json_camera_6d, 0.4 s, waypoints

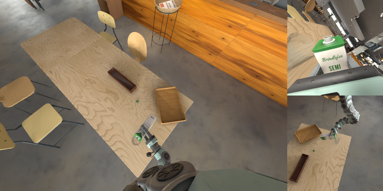R -16 265 784, -61 -68 40, 24 -64 -73, 67. Base. Camera 947, 0 -39 -92
{"arm": {"position": [-0.016, 0.265, 0.784], "rotation": [-0.753, 0.349, -0.558, 0.240, -0.644, -0.726], "gripper": 0.067}, "base": [0.000, 0.000, 0.000]}

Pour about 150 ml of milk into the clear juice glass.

{"arm": {"position": [-0.016, 0.262, 0.780], "rotation": [-0.771, 0.420, -0.480, 0.177, -0.582, -0.793], "gripper": 0.057}, "base": [0.000, 0.000, 0.000]}
